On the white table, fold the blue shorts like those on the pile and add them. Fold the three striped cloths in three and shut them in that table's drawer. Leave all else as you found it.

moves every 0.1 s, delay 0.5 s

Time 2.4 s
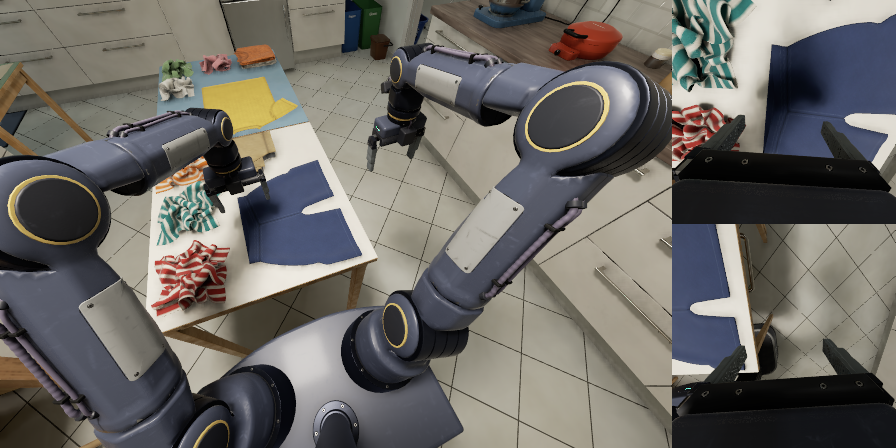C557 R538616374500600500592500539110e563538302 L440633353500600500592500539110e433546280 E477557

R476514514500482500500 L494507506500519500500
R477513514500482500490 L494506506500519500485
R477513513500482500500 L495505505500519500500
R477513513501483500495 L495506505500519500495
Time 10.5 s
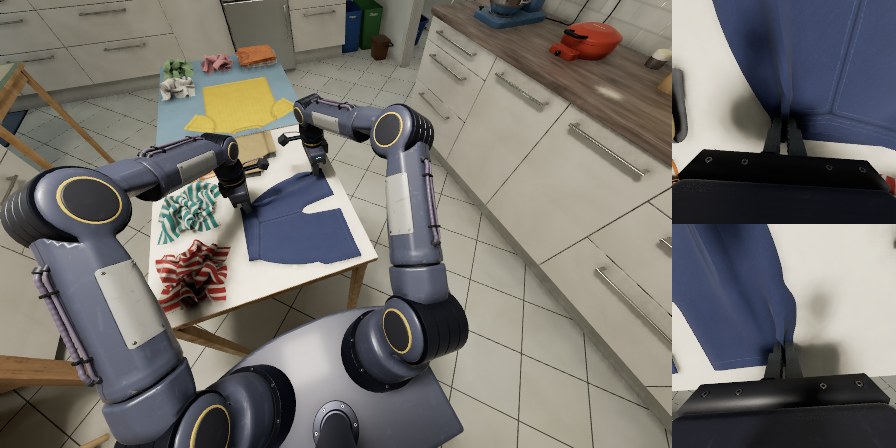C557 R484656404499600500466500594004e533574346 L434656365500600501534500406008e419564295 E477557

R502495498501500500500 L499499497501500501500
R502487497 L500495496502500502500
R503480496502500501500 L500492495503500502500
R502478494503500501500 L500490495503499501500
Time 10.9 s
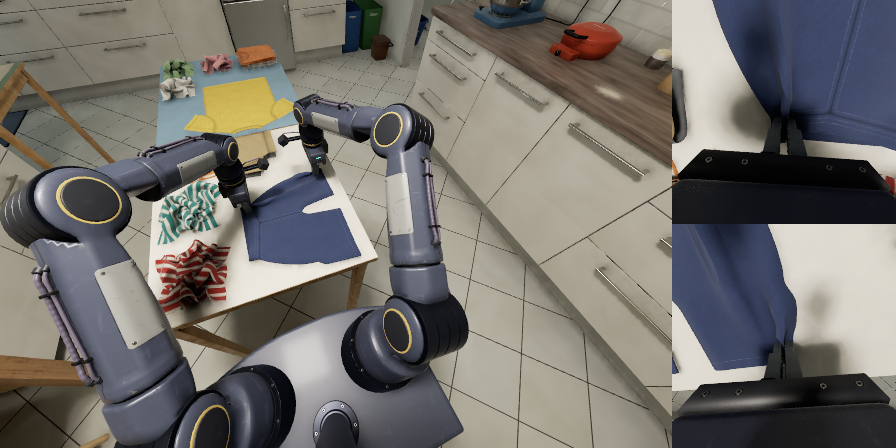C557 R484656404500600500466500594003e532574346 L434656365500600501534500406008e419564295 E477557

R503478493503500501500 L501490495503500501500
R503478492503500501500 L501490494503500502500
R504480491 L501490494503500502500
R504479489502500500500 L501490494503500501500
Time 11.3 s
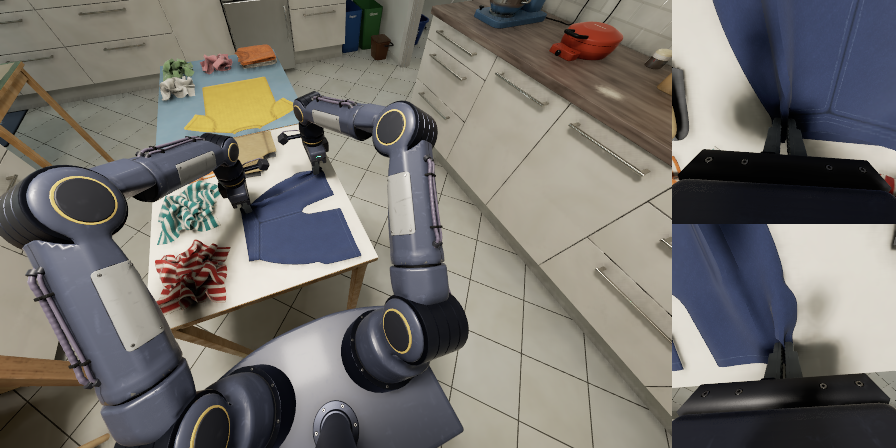C557 R484653403500600501466499594003e533573345 L434655364499600502534503406008e420562293 E477557

R505479487503500500500 L501489493503500501500
R505478485504500501500 L502489492504499502500
R507478482503500501500 L503489490505499502500
R508479479503500501500 L503489490504500502500
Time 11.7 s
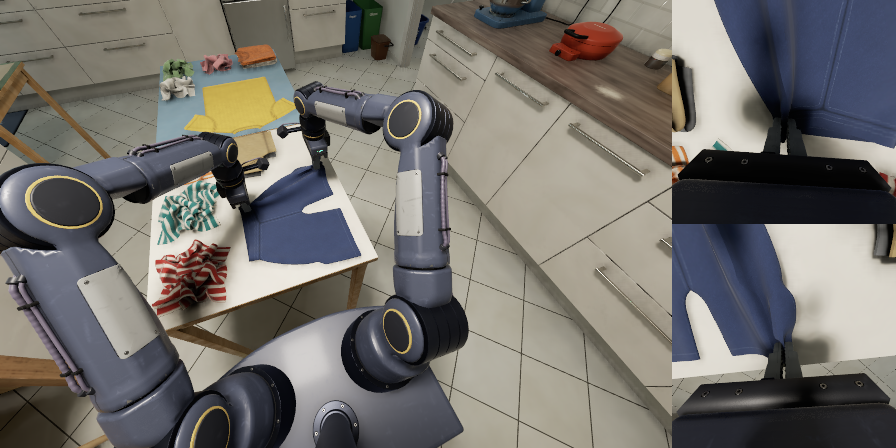C557 R485645401498600505466495594003e537566341 L434651362497600507534507406008e420558290 E477557

R509480477503500501500 L503490489504500502500
R509483476503500501500 L504492488504500502500
R509485475503500501500 L504492487505500501500
R509487473503500501500 L504493487505500501500
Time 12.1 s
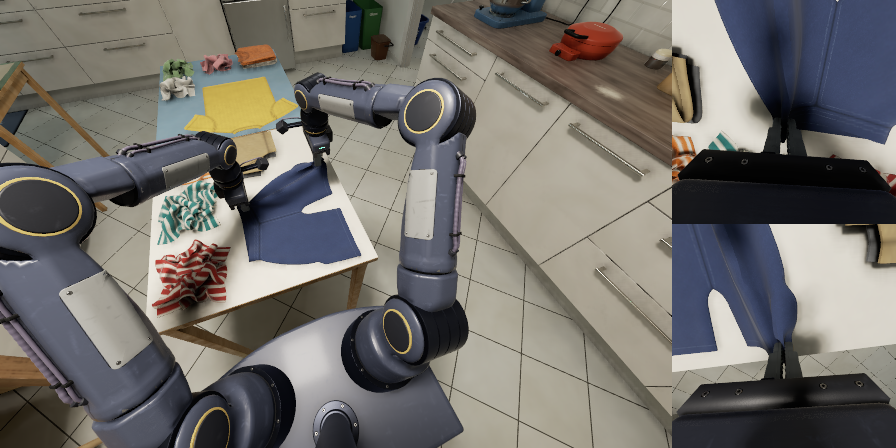C557 R487636395497600509466490593003e541558336 L435647360495599512535513407008e420554285 E477557

R510489472503500501500 L504494487504500502500
R510490471503500501500 L505495487504500502500
R511492471503500501500 L505495486504500502500
R510495471504500501500 L504497485504500502500
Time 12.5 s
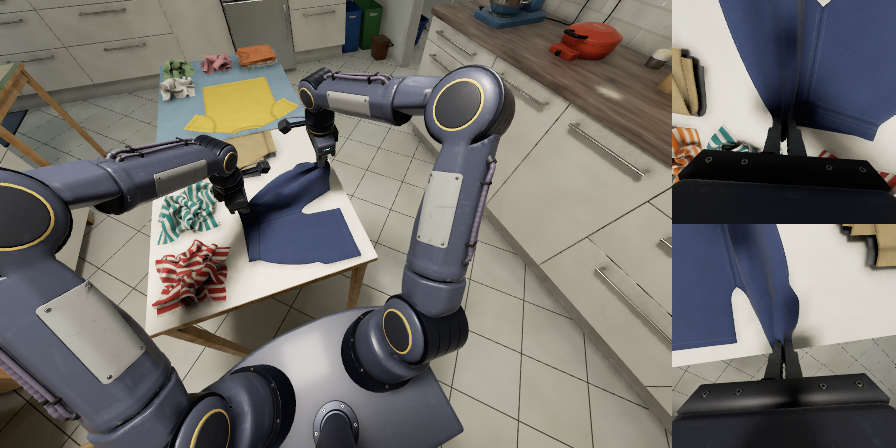C557 R491629386495599513466486593003e547550327 L437643356492598518534520408008e421548280 E477557

R510498471504500501500 L504499486504500502500
R510500471503500501500 L504500486505500501500
R511503471503500501500 L505500486505500501500
R511505471503500501500 L504501486505500502500
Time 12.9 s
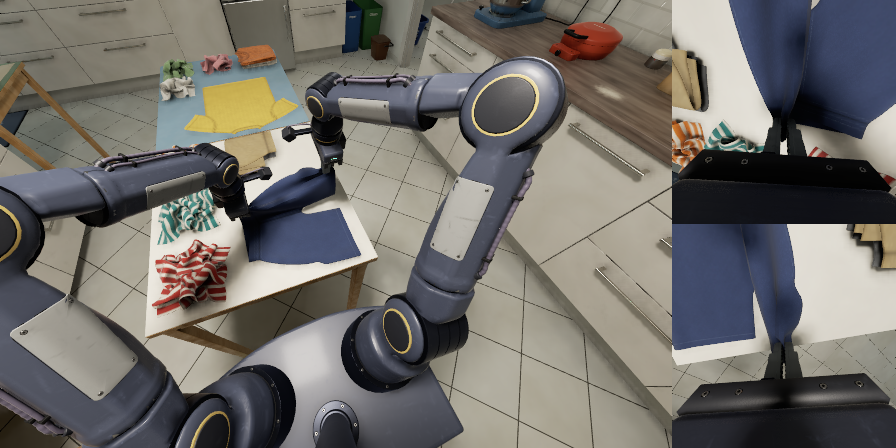C557 R495625375493598518466481592003e553543316 L438641351490596525533526410008e423544273 E477557

R510506472503500501500 L504502487504500502500
R510507473503500501500 L504502488504500502500
R509508475503500501500 L504503488504500502500
R509510476503500501500 L504504488504500502500
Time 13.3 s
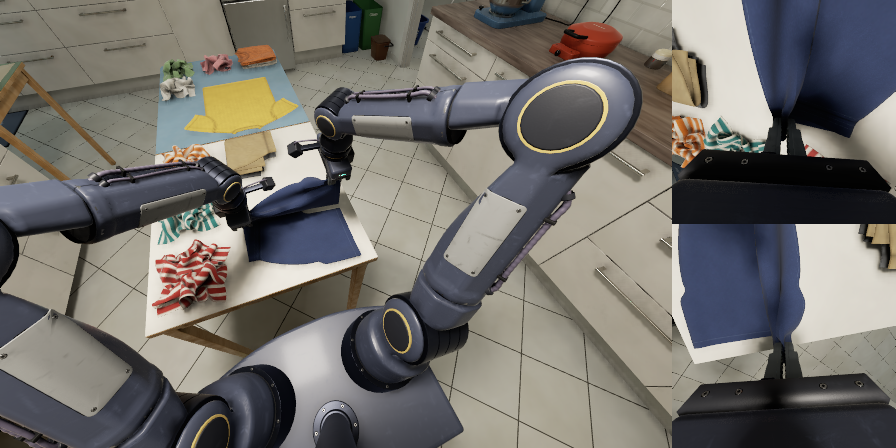C557 R499624364492597522467476591003e559538305 L440641345489594531533533411007e424541268 E477557

R508513478503500501500 L503505489504499502500
R508516479503500500500 L503507490505499502500
R508518480503500500500 L503508491505500502500
R507519482503500501500 L502508491504500501500
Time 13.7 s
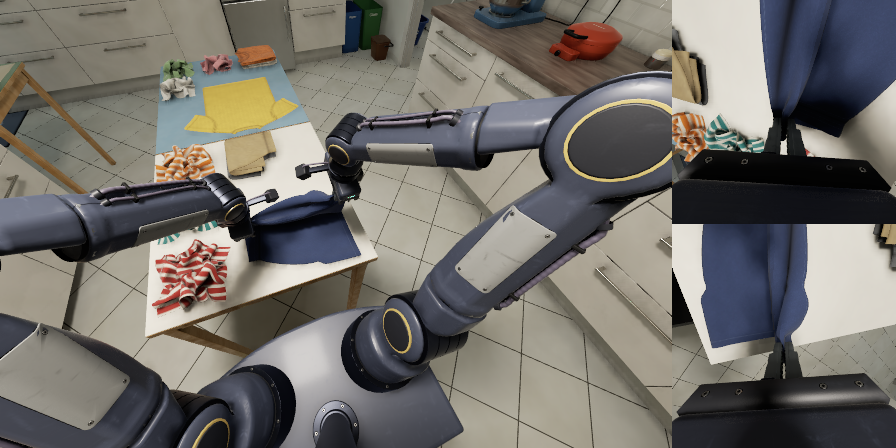C557 R503627353490596527467471590003e563536294 L442641341486592537532539414007e426538264 E477557

R504512489 L501505494502500501500
R502504495501500500500
hold
hold
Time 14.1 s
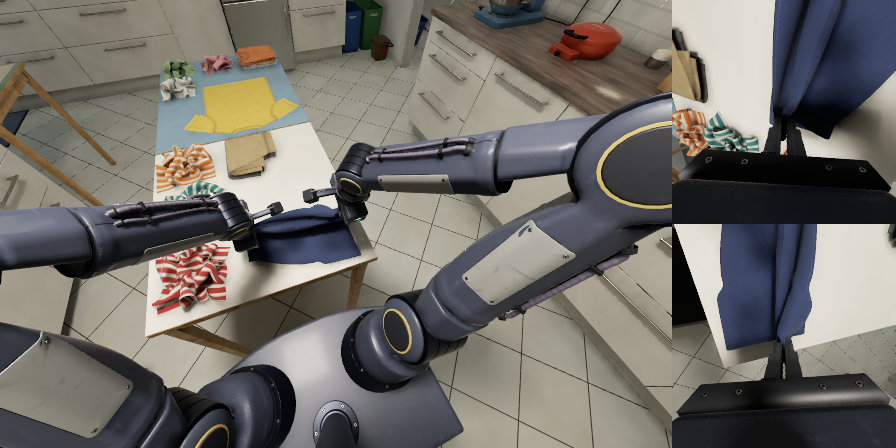C557 R506633344489594531467467589003e565535288 L444644337483589543531546417007e430536262 E477557

hold
hold
hold
hold
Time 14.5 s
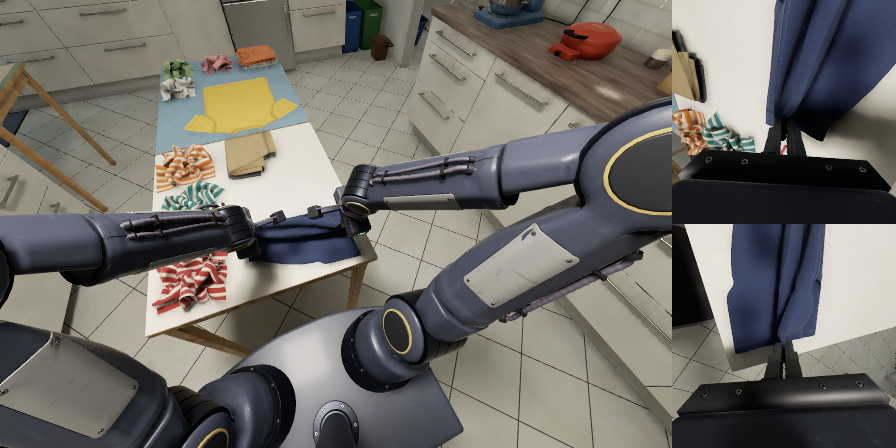C557 R507638340488594533467465588003e565535286 L444646335483588545530548418007e433536262 E477557

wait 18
R501504500502500500500 L499500499502500500500
R501509501504500501500 L500502500503500501500
R501511501505501501500 L500503500503500501500
R500511501505501501500 L499503501504499502500
R500510500504500501500 L499502500504499501500
R500510499504500501500 L500502500504500501500
R501510499505500501500 L499503500504500501500
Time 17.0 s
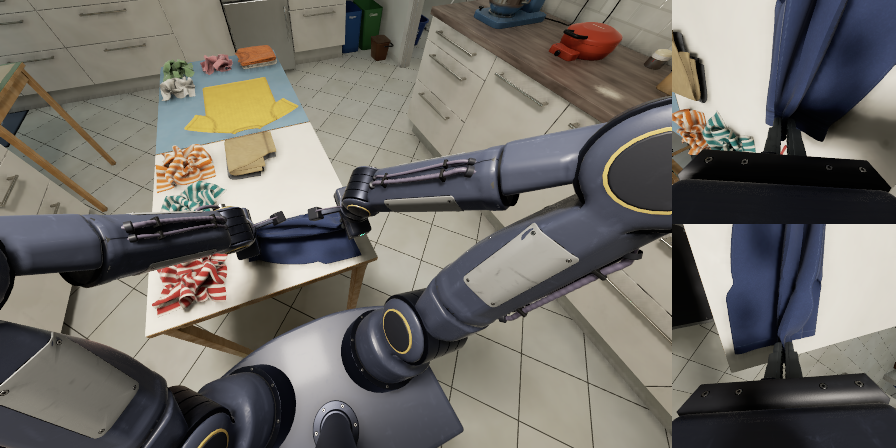C557 R507639340487593534467463587003e565535286 L444646335483587547530550418007e433536261 E477557

R500509499505500501500 L499503500504500502500
R501508499504500501500 L499503499503500502500
R502508497 L500503499503500502500
R502508495502500501500 L500504498504500501500
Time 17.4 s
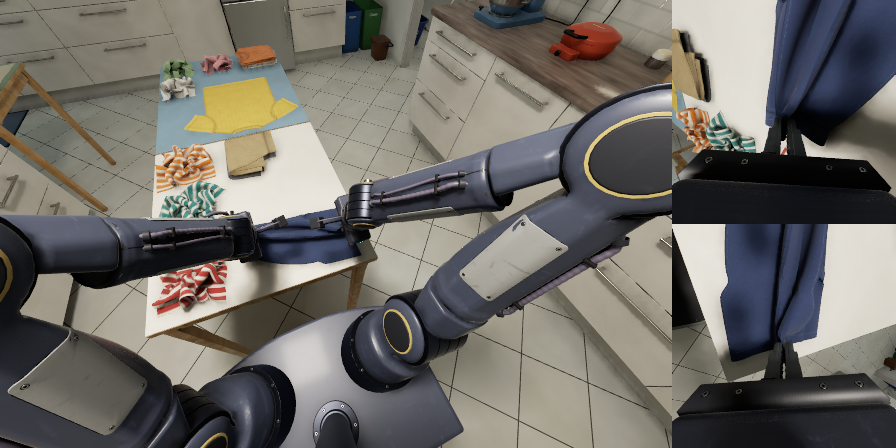C557 R507644341486591540469458585003e564535290 L444648335481584551530554421007e436535263 E477557

R502508494 L500504497504500501500e506502505
R503507493502500500500 L500503497504499501500
R504506493502501500500 L501503497504499502500
R503503494
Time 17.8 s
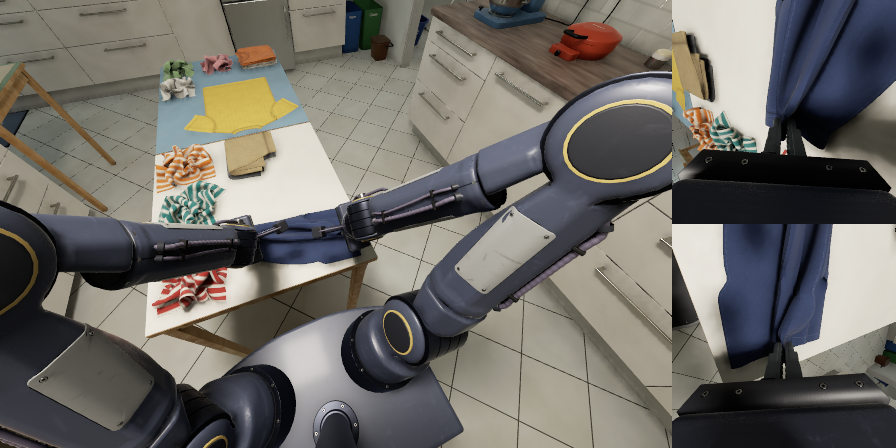C557 R507648341484588545469452582003e562536294 L444649336480581555528558424007e439536264 E477557

R502501497
hold
hold
R499491504 L498497501499500500500
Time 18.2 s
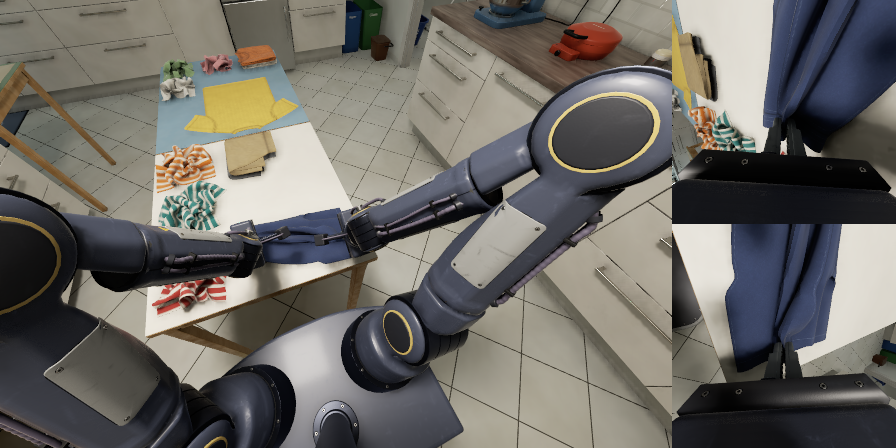C557 R508651339483587547470450581003e561536297 L444651335478578559527563427007e441536266 E477557

R498483507499500499500 L498496502
R497479509 L499494502498500499500
R497479510499500499500 L499495502498500499500
R496480510499499500500 L498495503498500499500
R496481510499499500500 L498495503498500499500
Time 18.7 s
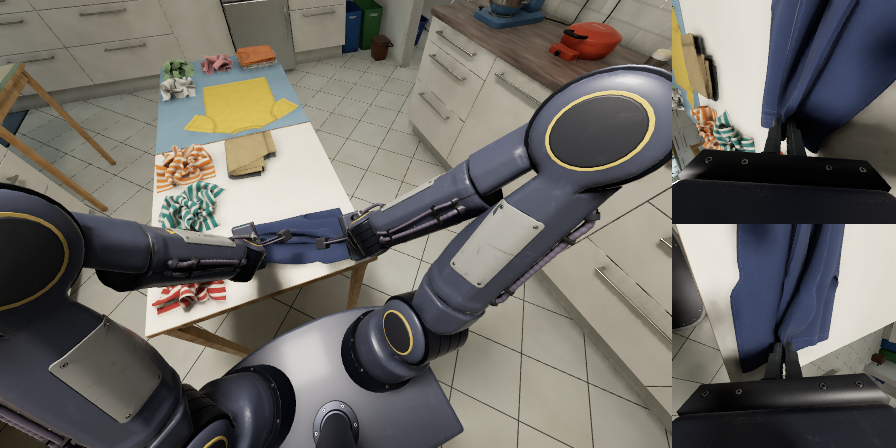C557 R509652338483586547470450581003e561536298 L445651335478577560527564428007e441537267 E477557

R496482509499500500500 L499495502498500499500
R497483509499500499500 L499495502498500499500
R496485510499500499500 L499496503498500500500
R496486510 L499496503
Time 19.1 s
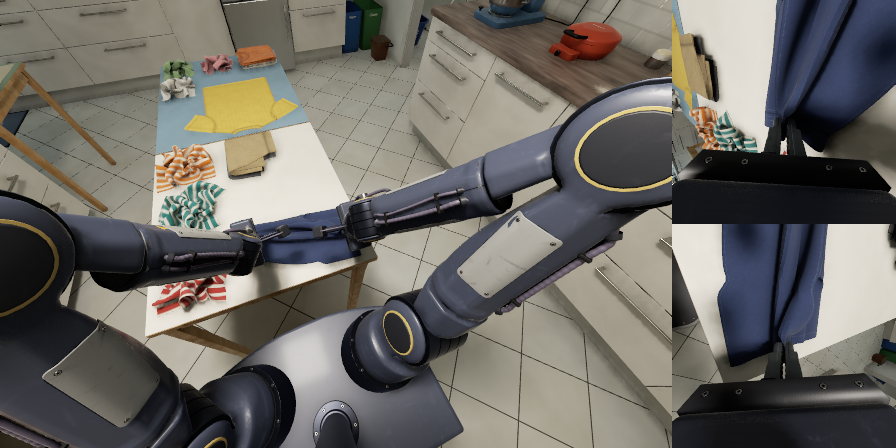C557 R507645341484587546470451582003e564535291 L444650336479578558527562426007e441536265 E477557

R496486511499500500500 L499496502499500500500
R496487510499500500500 L499496502499500499500
R496488510 L498496503
R496489511499500499500 L498497503499500500500
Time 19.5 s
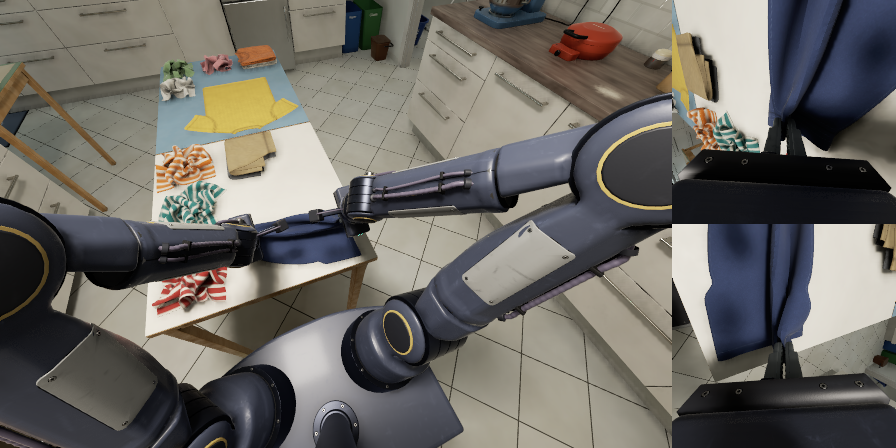C557 R506638346484588544469453583003e565535287 L444648337480580556528559424007e441536264 E477557

R496489511 L498497503499500500500
R496491510 L499497502499500500500
R498494506 L499497501
R499497502500500500500
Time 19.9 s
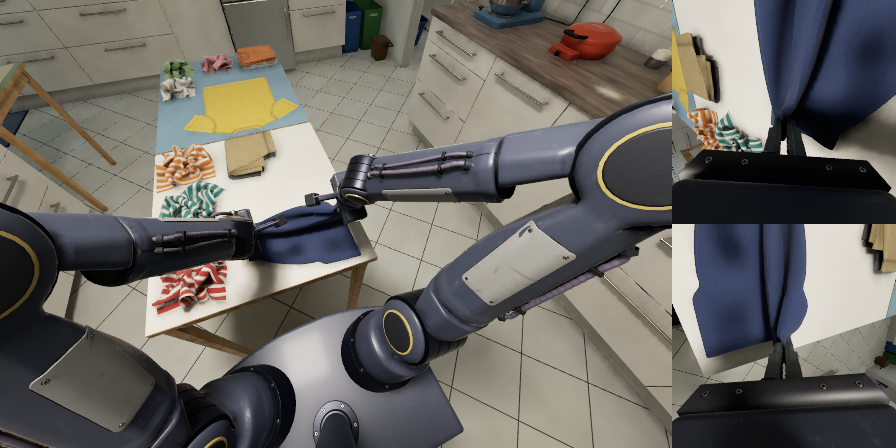C557 R504632350484589542469455584003e565535287 L443647339480582554528558423007e440535263 E477557

hold
hold
hold
hold
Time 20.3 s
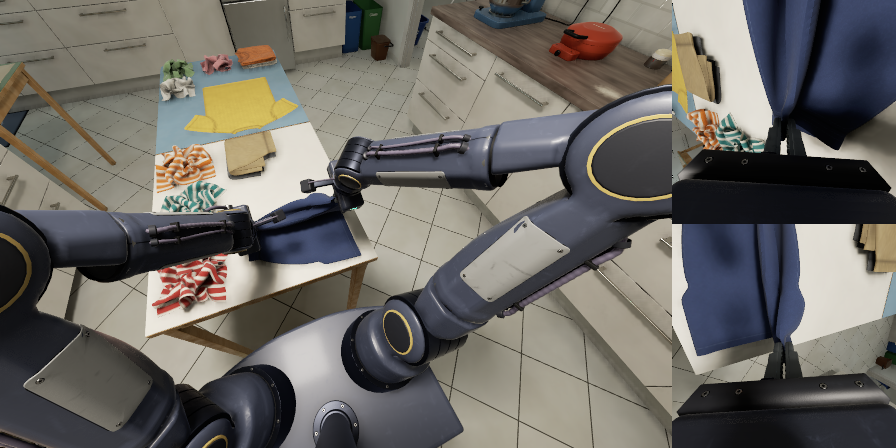C557 R502628355485590541469456584003e564535290 L443646340481582553528557423007e438536263 E477557

hold
R501503496 L500501498
R502507494501500500500 L500503498
R503509493 L500503497
R503510492501500501500 L500503497
R503510491501501501500 L501503497
R504510491502501500500 L501503497501499500500e508500502
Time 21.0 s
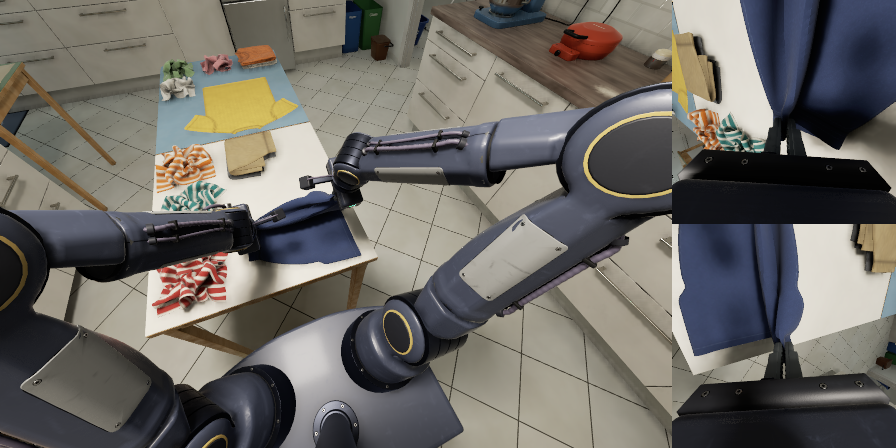C557 R502628356485590541469457584003e564535290 L443645340481583553528556422007e438536263 E477557

R503510491 L501503496
R504511490501500500500 L501502496501500500500
R504511490 L501502496502500501500
R504511490 L501502496502500501500
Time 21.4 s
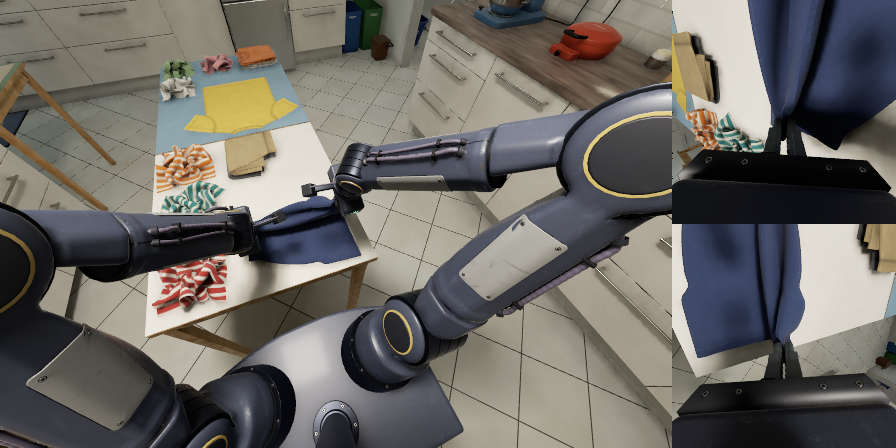C557 R503632353484590541469456584003e564535290 L443646340481583553528556422007e439536264 E477557

R504511489501500500500 L501502496
R503511489 L500502496501500500500
R503510490501500500500 L500502496502500501500
R503509491501500500500 L501502496502500501500
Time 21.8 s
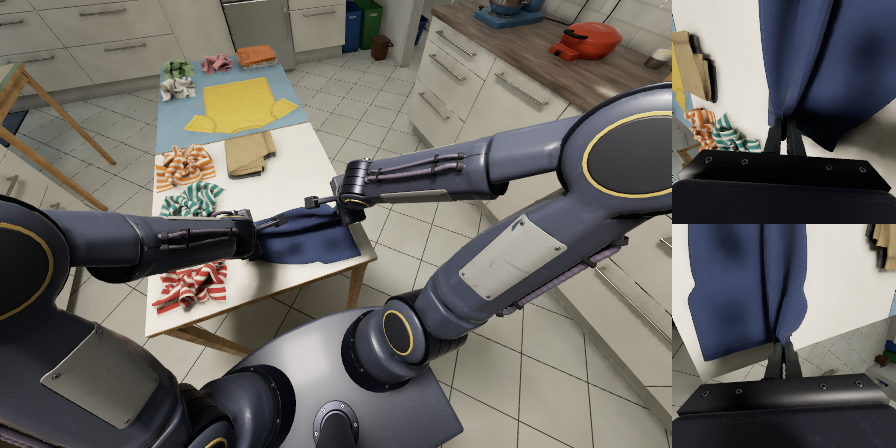C557 R504636350485589543470454584003e564535290 L443648339480582554529557423007e441536264 E477557

R503509492 L501502497502500501500
R503509492501500500500 L501502497
R503509492501500501500 L500502497501500500500
R503509491 L500501497502500501500
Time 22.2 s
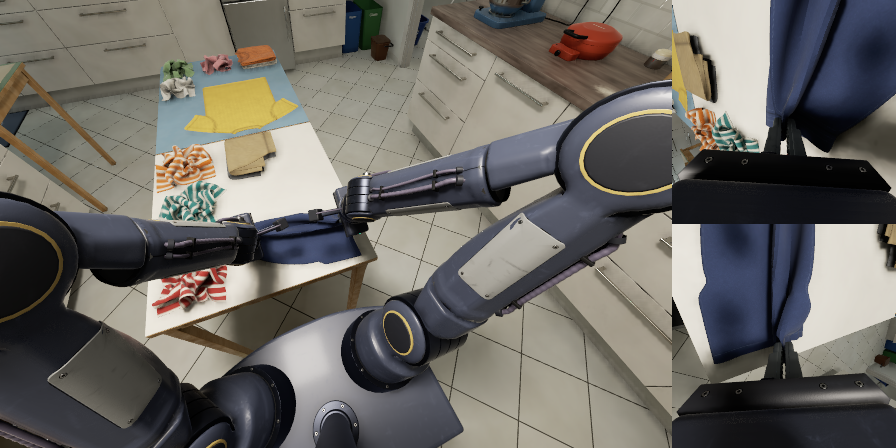C557 R506641346484588544470453583003e564535291 L444649338480581555528559424007e443536265 E477557

R503508491502500500500 L500501496
R503508491 L501502496
R504508491 L501502496501500500500
R504508492501500500500 L501502496
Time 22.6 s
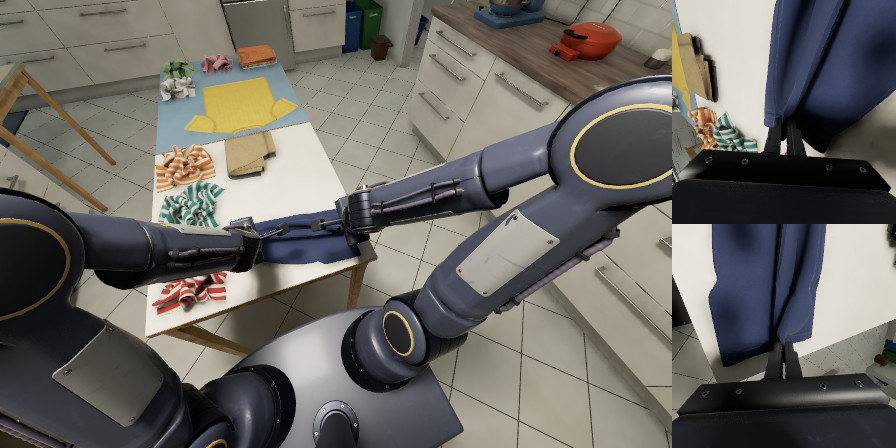C557 R507645343484588545470453583003e563535292 L444650337479579557527561426007e443536266 E477557

R502505494 L500501496501499500500
hold
L499499499
hold
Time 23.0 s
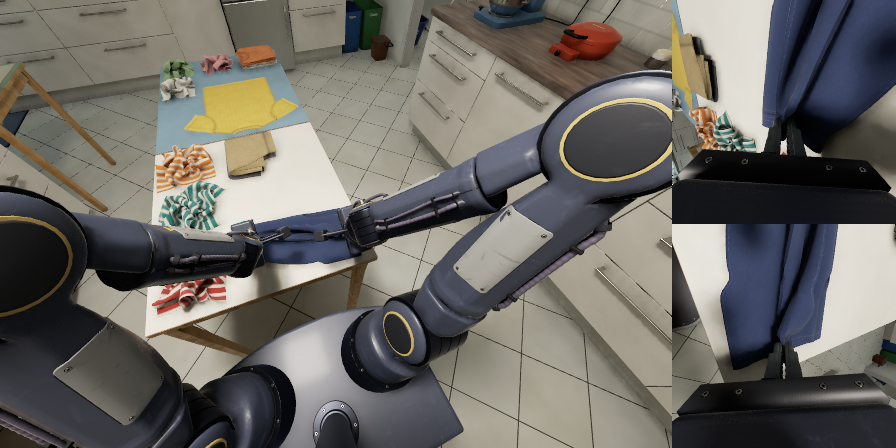C557 R508649340483587546470451582003e562536294 L444651335478578559527563427007e443536266 E477557

hold
hold
hold
hold
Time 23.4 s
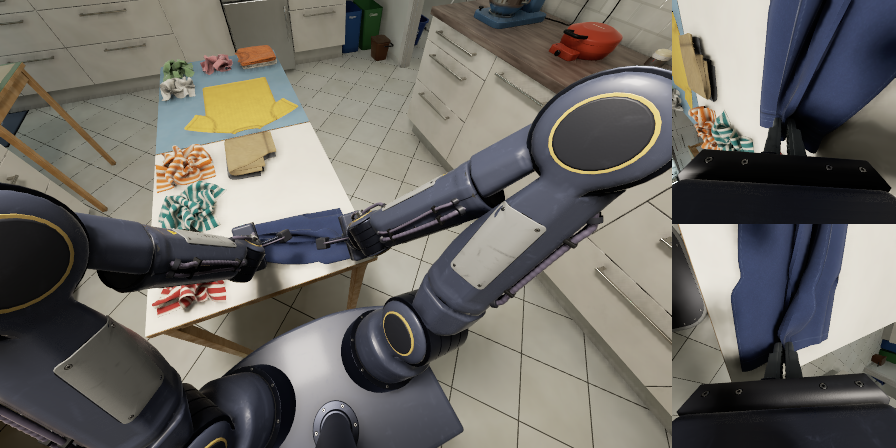C557 R509651337483587547470450581003e561536296 L445652334478577560527564428007e443537267 E477557

hold
R502499499498500499510 L498499498497500500505
R502498498495500498514 L499497497494500499510
R502498497493501497500 L500496496492500498500e506496490
R502498496493501497523 L500496496491500497519e504496491
R502498496493500497500 L502497497492500497500
R502498496493500497517 L502498496492500496509
R501499495493500497500 L502499494492500497500
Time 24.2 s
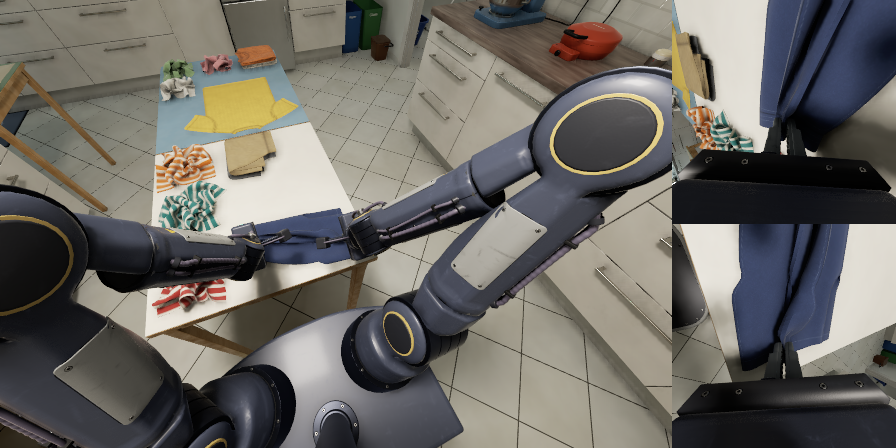C557 R509651337483588545470452582003e561536296 L445651334479579558527561426007e443536266 E477557

R501500494493500498500 L502500493491500497500
R503501492492500498500 L503500492491500497500
R504501489491500497500 L504501489490500496500
R504501485490499496500 L505501487489501495500
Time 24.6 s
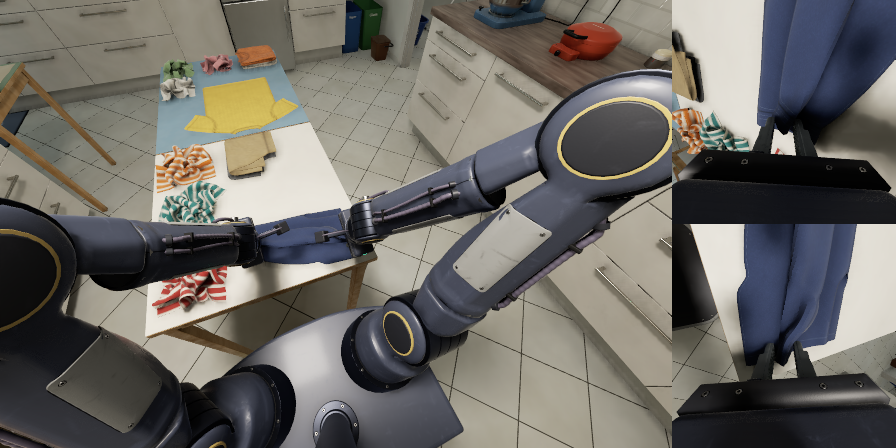C557 R510651336487592536468462587033e562536295 L445650333482586548529551419033e444535263 E477557

R505501483490499496500 L505501485488501495500
R506501482490500496500 L505501484488500496500
R507500481490501497500 L506501483488500496500
R506500481490500497500 L506501484490500496500
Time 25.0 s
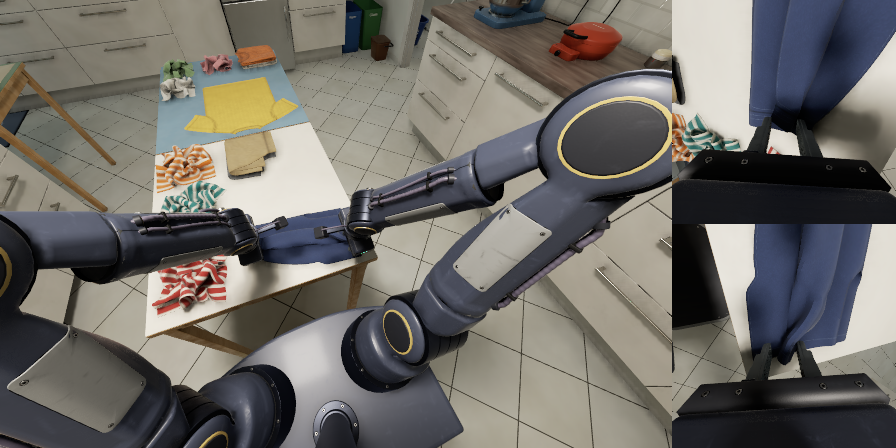C557 R511651334491596526467473590035e562536295 L446650330486592537532539414035e435536263 E477557

R506500481490500496500 L506500486492500497500
R507500481490500496500 L506499486492500497500
R507500482490500496500 L505499486492500497500
R506499485490500496500 L503499488492500497500
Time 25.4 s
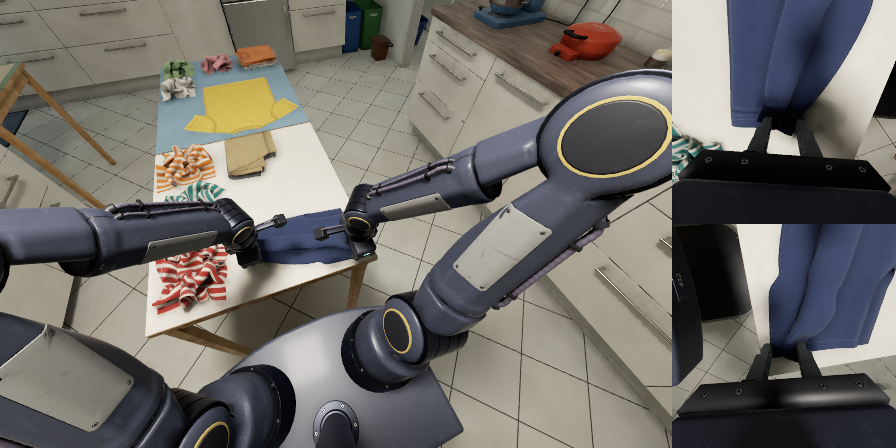C557 R513652327496599512466487593035e562536295 L448651324492597521533522408035e429537264 E477557

R504499488491500497500 L501498491493500498500
R504496495495500498500 L499495493496500498500
R505492500 L496492493
R508484505501500500500 L492485493
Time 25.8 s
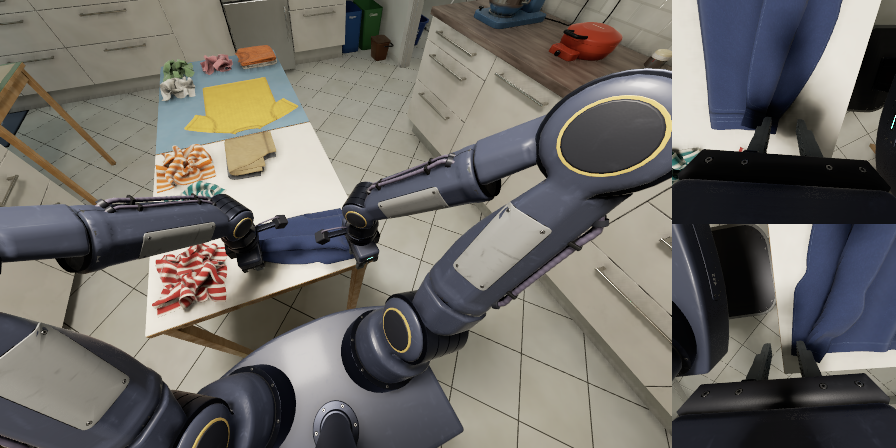C557 R516652319501600498466503594035e562536296 L451651319497600508534509406035e426538264 E477557

R511478508502500501500 L490479494
R514471511502500501500 L487472494
R517467513502500501500 L485468494
R520462516502500500500 L482464494
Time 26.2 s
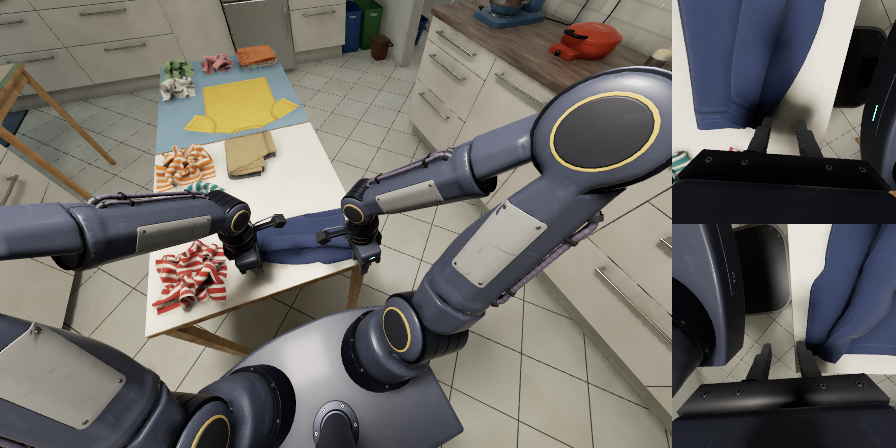C557 R518651316505599488466513593035e562537297 L451650315500600501534501406035e424539264 E477557

R520463515502500500500 L482465495
R514475510 L487476497
R506491503 L495490498
hold
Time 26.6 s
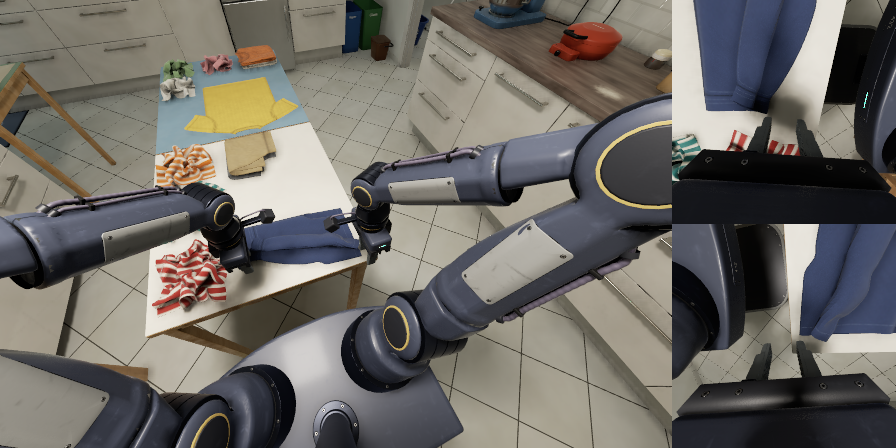C557 R522641320504599490466511593035e566535287 L446641313500600501534501406035e422537256 E477557

hold
hold
hold
R499500499
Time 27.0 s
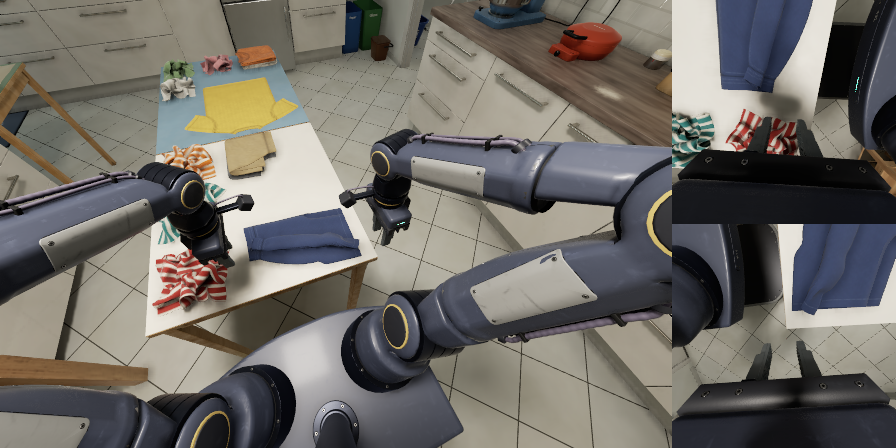C557 R529629326503600492466509593035e568534274 L440629312500600501534501406035e420535245 E477557

hold
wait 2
R487502505499500500507 L507503509497500499507
R474505510497500499515 L513506519495500499515
R468508513496500499500 L516508524494500498500
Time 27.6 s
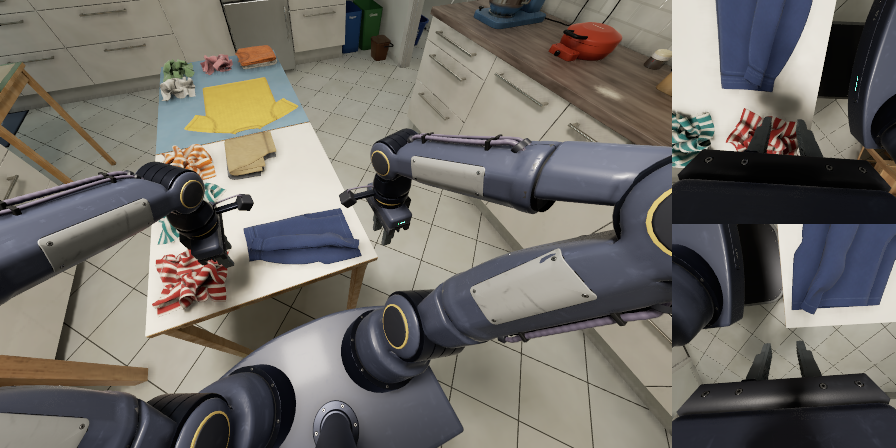C557 R529630326503600492466509593035e568534274 L440629312500600501534501406035e420535245 E477557

R470508512496500499522 L515507522494500498520
R472507510497500499500 L514507519494500498500
R474507509497500499507 L514508518495500498508
R476508508496500499500 L512509516495500497500
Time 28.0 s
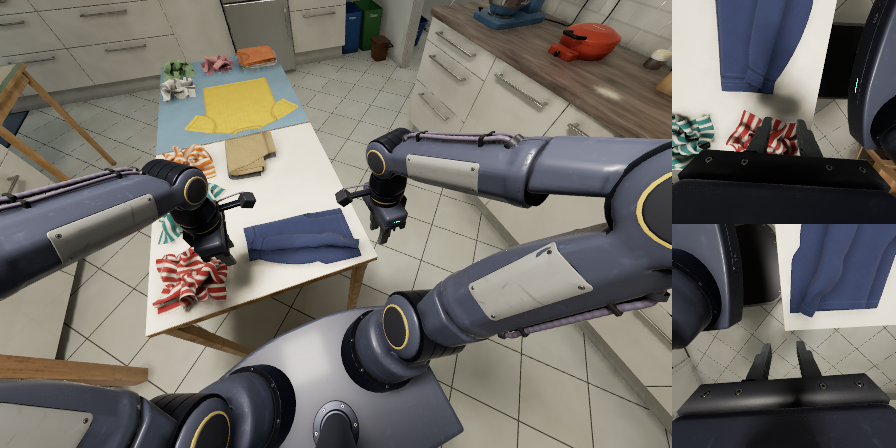C557 R526630327503600491466510593035e568534277 L442630314501600498534498406035e420535248 E477557

R479509508496500499508 L510509514494499497507
R482509507497501499500 L508509512494499498500
R485509507497500499507e490511527 L507510510495500498508
R488509505496500499500 L506510507495500498500
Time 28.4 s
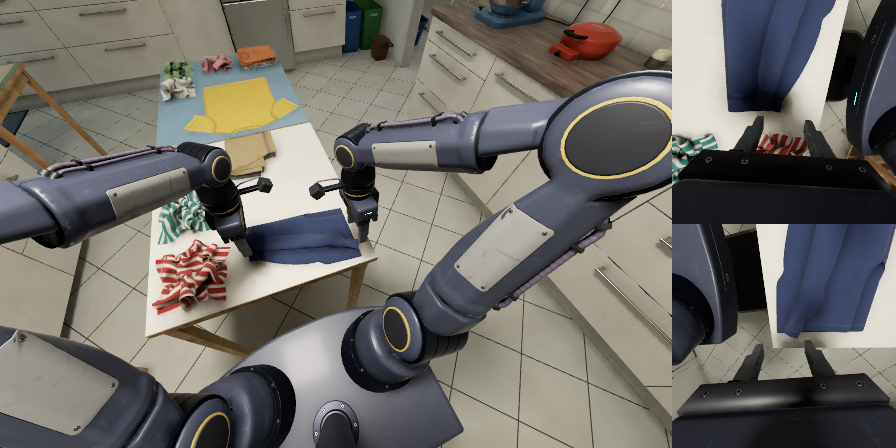C557 R513634332506599485466516593064e563536295 L448633323503599489534489407064e422539262 E477557

R491510505496500499500 L504510506495500498500
R493511505 L503511505
R494511504 L502511504499500499500e505506511
R495511504 L501511503e505505509
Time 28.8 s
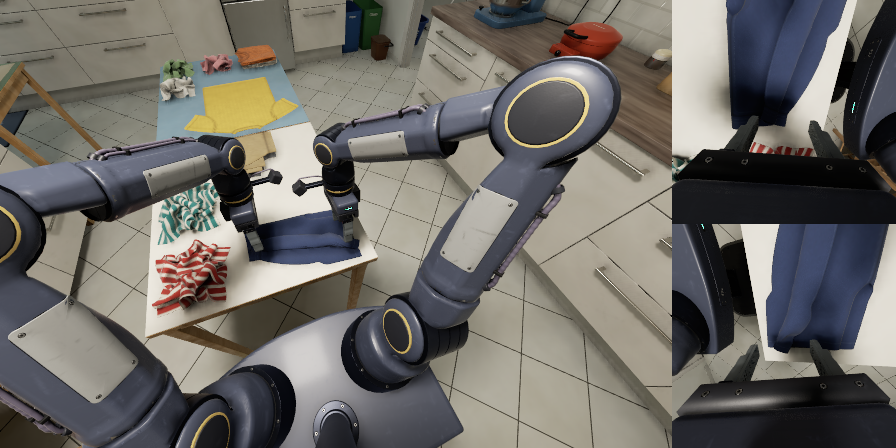C557 R505637335507598480467521592079e557539308 L452637329506598481534480408079e424544273 E477557

R496512503 L502512502500500500500e503506509
R497514502 L501514502
R498513501 L500513501
R500508500 L499508500
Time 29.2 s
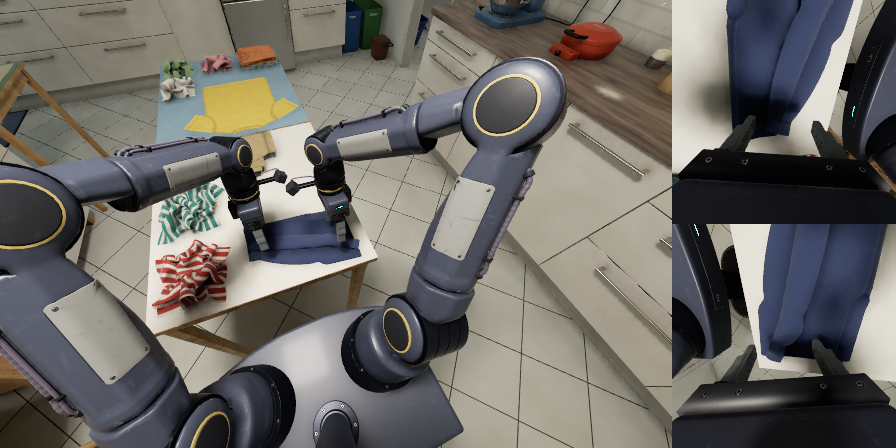C557 R501642338509597476467526591080e554543317 L454642332509597476533474409080e424548281 E477557

hold
hold
hold
hold
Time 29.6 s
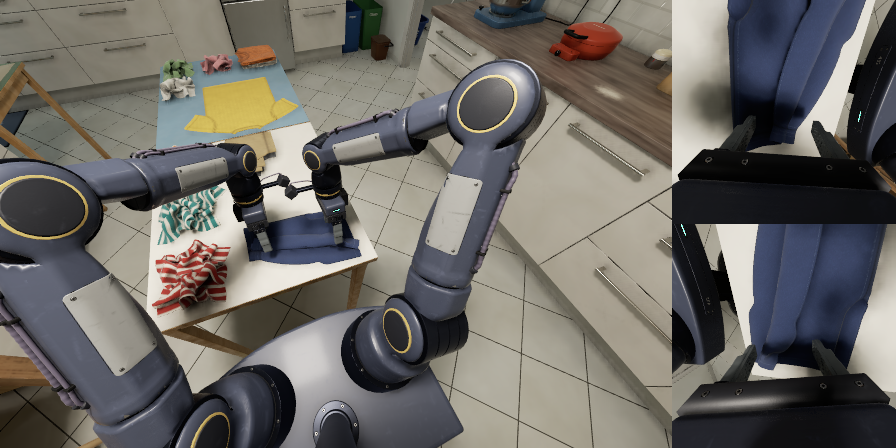C557 R500647339509597476467526591080e551546321 L454648333509596475534474410080e426550284 E477557

R499501499 L500501499
R499503499 L500503499
R500505499 L500505499
R500504499 L500505499
R500504500 L500504499
R500504500 L500504499
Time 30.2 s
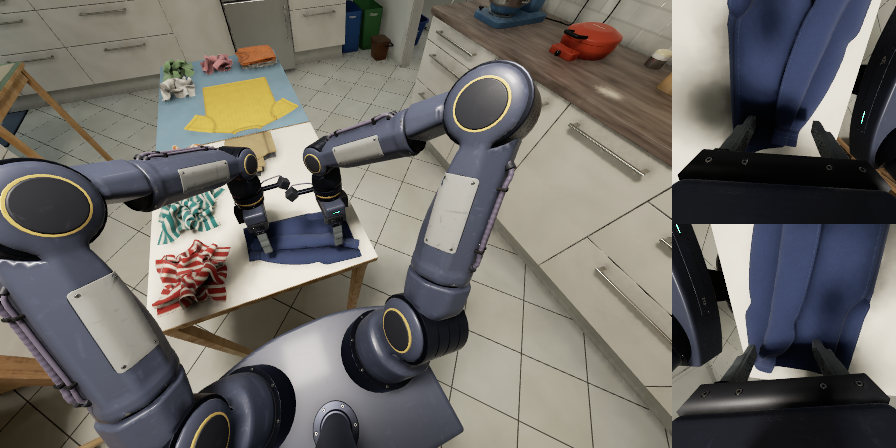C557 R500649339509597476467526591080e551547322 L454649333509597475534474410080e426551285 E477557

R500504499 L500504499
R500504499 L500504499
R500504499 L500504499
R500499499 L500499499
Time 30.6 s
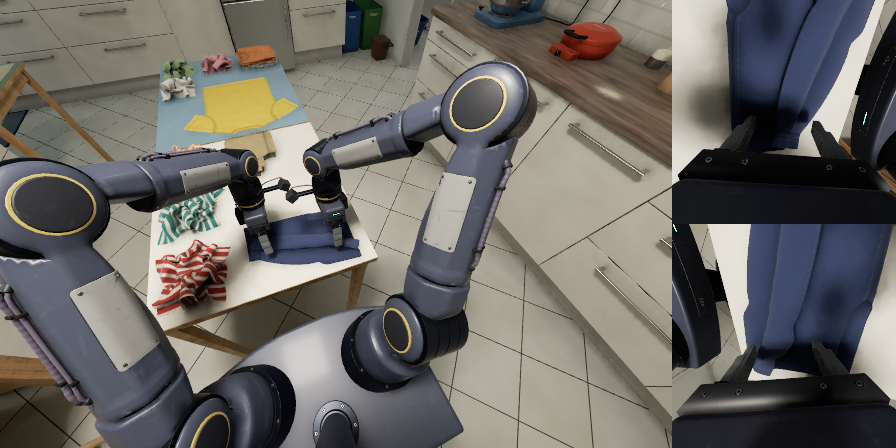C557 R500651339509597476467526591080e550547323 L454651333509596475534474410080e426552286 E477557

hold
hold
hold
hold
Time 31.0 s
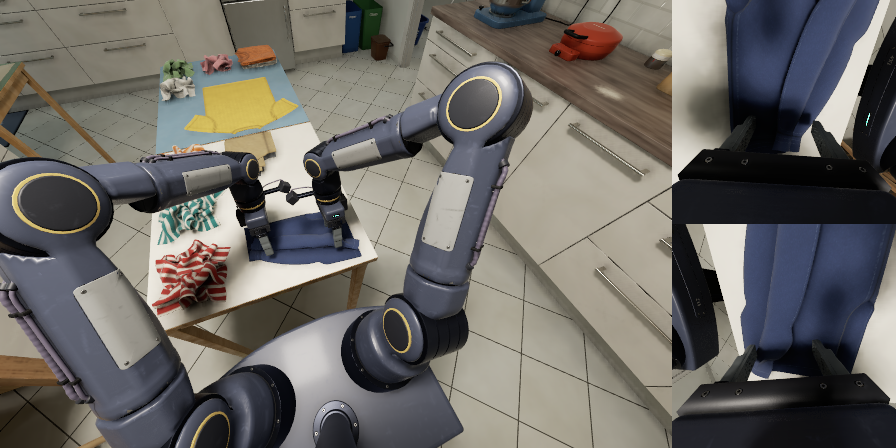C557 R500652339509597476467526591080e550548324 L454652333509597476534474409080e426552287 E477557

hold
R501498497500500499500 L501498497
R502496496 L501497496
R502497493 L502497494
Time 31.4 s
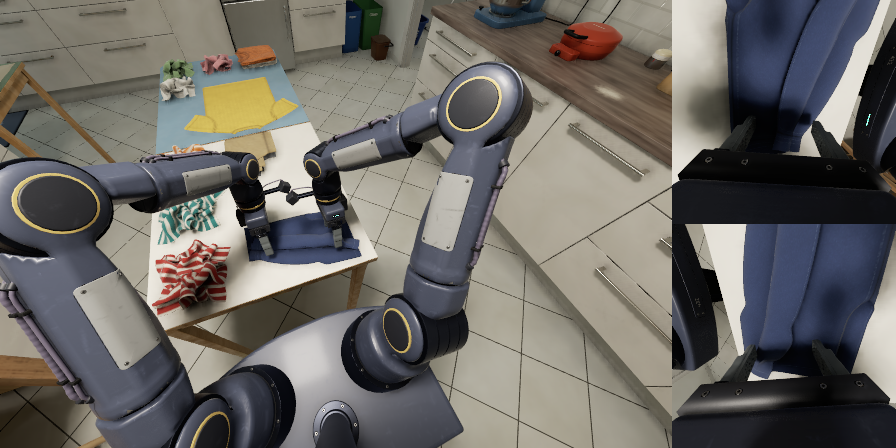C557 R500652339508597476467525591080e550548324 L454652333509597476534474409080e426552287 E477557

R503498491 L502498492
R504499489 L503499489
R505499487 L504500487
R505500484 L505499485
R506500482 L506499482
R507499479 L507499480
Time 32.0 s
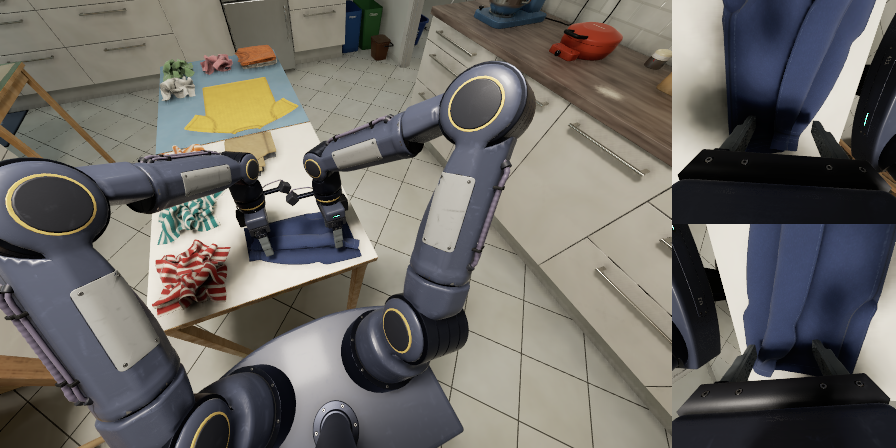C557 R500652338509597476467526591080e550547323 L455652332509597475534474409080e426551286 E477557

R508499476 L508500478
R509499474 L509500475
R509500475 L509499476
R506500483 L506499483
